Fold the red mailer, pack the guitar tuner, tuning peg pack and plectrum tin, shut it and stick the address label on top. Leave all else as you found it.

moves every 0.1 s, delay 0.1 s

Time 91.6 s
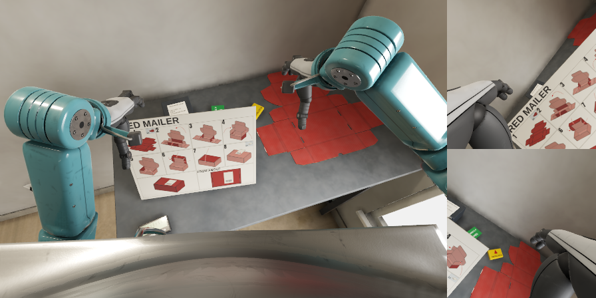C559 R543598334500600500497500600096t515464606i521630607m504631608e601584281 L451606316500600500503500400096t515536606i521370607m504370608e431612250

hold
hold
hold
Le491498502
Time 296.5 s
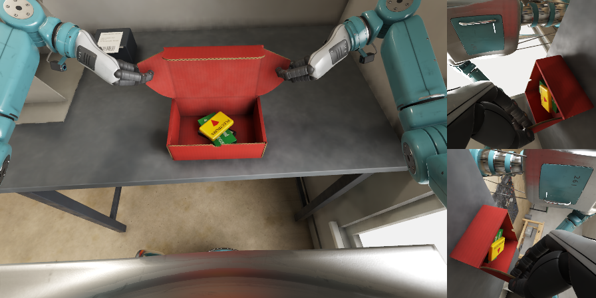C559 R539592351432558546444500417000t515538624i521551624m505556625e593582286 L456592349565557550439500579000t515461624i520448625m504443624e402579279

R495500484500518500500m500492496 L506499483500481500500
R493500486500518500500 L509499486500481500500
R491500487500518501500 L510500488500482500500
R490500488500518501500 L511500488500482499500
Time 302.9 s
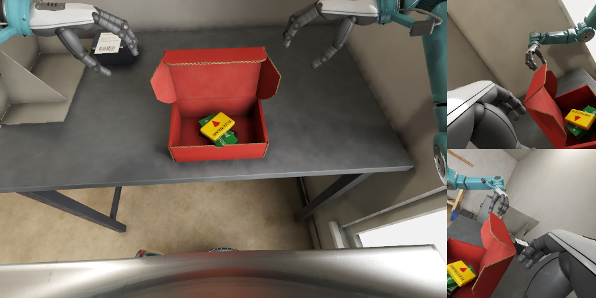C559 R543578352452587487420462546063t515508624i521586625m504586625e598576287 L450576345545589498421539453060t515491625i521416625m504415625e392573275

R471516515488505504500 L514510522485493493500t500503500m500497500
R465520506494503502500 L520513519488494494500i500497500
R464520498t500499500 L527516514491496496500
R476513496500501500500 L533519507495498498500
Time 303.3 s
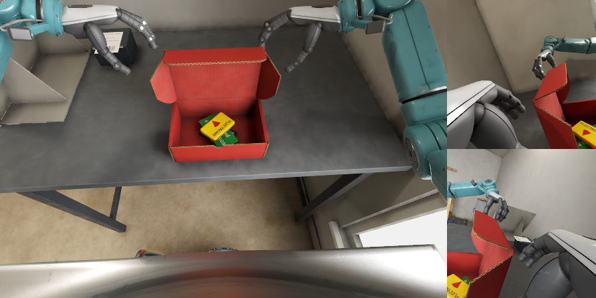C559 R529585355448583480423465554066t515506624i521588625m504588625e590579290 L459581352553583485428535440066t515494625i521412625m504413625e400574281

R491505498t500502500i500497500m500498500 L535519501498498499500t500498500i500503500m500502500
R498500498500502502500t500505500m500499500 L524513497500498498500t500496500i500503500
R498500495500503504500t500503500m500498500 L511504495501497496500t500499500i500502500
R498500493499505506500t500504500i500498500 L503500493500495494500t500498500i500502500
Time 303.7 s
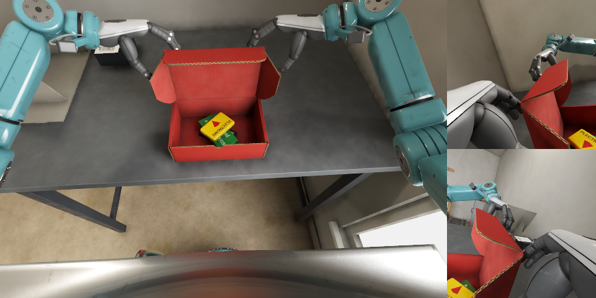C559 R526586354445582481426463556061t515509624i521585625m504587625e589582288 L469586352556581486431537437062t515491625i521415625m504414625e404579281

R498501492498507508500t500509500i500494500m500496500 L503500492499493492500t500491500i500506500m500504500
R498502492496509510500t500502500i500497500m500496500 L503502493498491490500t500497500i500503500
R497503491496510512500t501505500i500496500m500498500 L504503492498490488500t501494500i500504500
R496503487503508512500t500499500i500499500m500498500 L505504487503492489500t501491499i500506499m500505499
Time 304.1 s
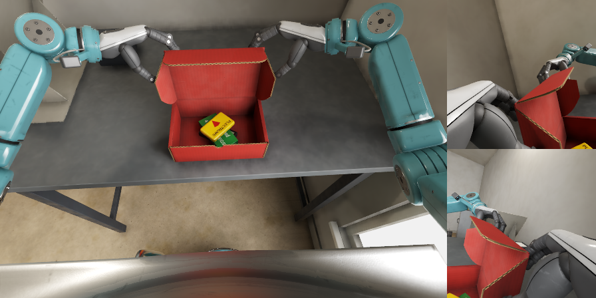C559 R525587351433572485439456566054t515513624i521581625m504583625e591590280 L471587349568573492445544429054t515488625i521419625m504418626e401585273

R496505482510505510500t501499500i500500501 L505505482510495491500t501492499
R497506479514502508500i500501500 L505506480515498493500t500502500i500498500m501500500
R497508480515500507500t501498500i500501500 L505507480516500494500t500506500i500496501m500497501
R497509482516497505500t501498500 L505509482517503497500t500507500i500495501
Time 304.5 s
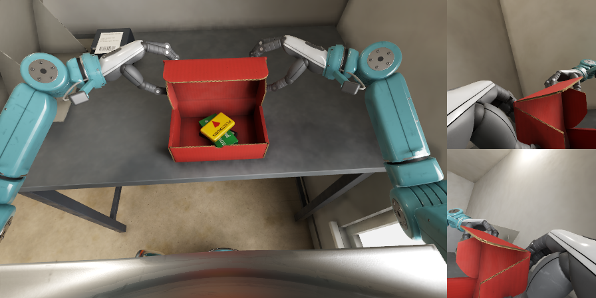C559 R523589344424564501448438559054t515512624i521581626m504582625e591600267 L473589342576564507454562436051t515486624i521419625m504420625e401595260

R498510482517494502500t501498500i500501500m500501500 L504510483517505500500t501505500i501497500m500498500
R498511483517493500500t501498500 L504511483517507502500t501504500i501498500e505510486
R498512483517493500500t501498500i500501500 L504511483517507502500t501503500i501498500m500499500e505509487
R498513484517493500500 L503512485517507501500m500499500
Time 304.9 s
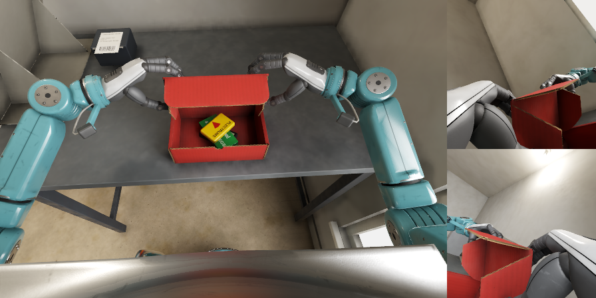C559 R523593337422562510445425537057t515510624i521583625m504583625e589604260 L474593335577562517449575458059t515491624i521416626m504418625e403600253

R499515485516493500500 L502514485516508501500
R500516486516492501500i501500500 L501516487516508501500t501500500
R500516488516493501500t501500501 L501516488516507501500t501496500i499501500m500502500
R500511493510495501500 L501511493510504501500t501491500i499504500m500503500
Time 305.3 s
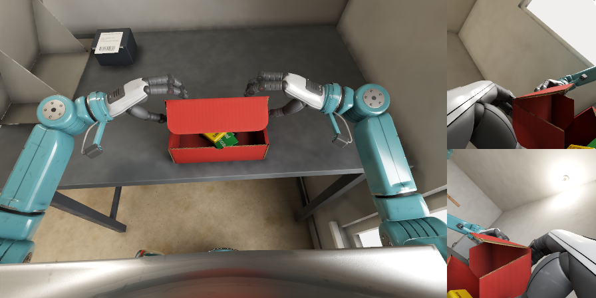C559 R522599331420558516443418512059t515509624i521584625m504583625e586607256 L475599329578558523445581482061t515492624i522415626m504417625e408604249

hold
Li500505500
Rt500505500i500496500m500498500 L500500500t500495500m500502500
Rt500507500i500495500 Lt499497500
